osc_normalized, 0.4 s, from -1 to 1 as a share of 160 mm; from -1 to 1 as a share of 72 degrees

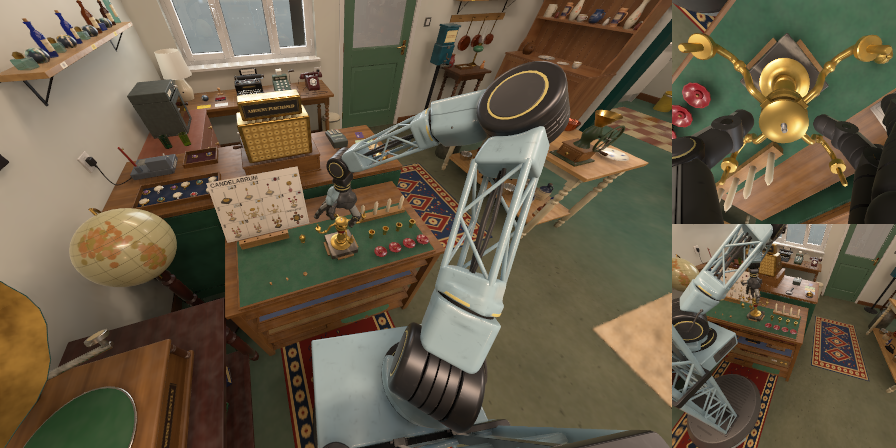R 648 80 204, 1 -1 -100, 57 82 0, 64, tips 0 -45 176, 30 105 171, 0 43 178, -30 109 169. Base. Head -8 49. Camera 17 192 909, 65 -9 -75, -14 -99 0

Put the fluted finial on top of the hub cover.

[0.003, 0.012, 0.112, 0.000, 0.000, 0.014, 0.11, 0.000, 0.006, 0.000, 0.000, 0.074, -0.059, 0.000, 0.000, 0.000, 0.000, 0.050, -0.038, 0.000, 0.000, 0.000, 0.000, 0.000]
